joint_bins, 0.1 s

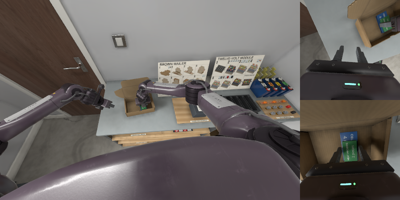R joints 59 12 -93 58 -55 -28 129, 541 -43 36, 21 0 -98, 0 -100 0, 54. L joints 58 52 -78 95 -57 -19 91, 522 194 151, 26 -21 -94, -53 -85 4, 40. Torso joints 882. Base. Head -12 58. Camera 125 -13 778, 51 -11 -85, -21 -98 0

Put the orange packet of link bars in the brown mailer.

135 136 130 144 117 128 136 218 129 128 128 129 127 128 129 92 126 128 128 128 128 128
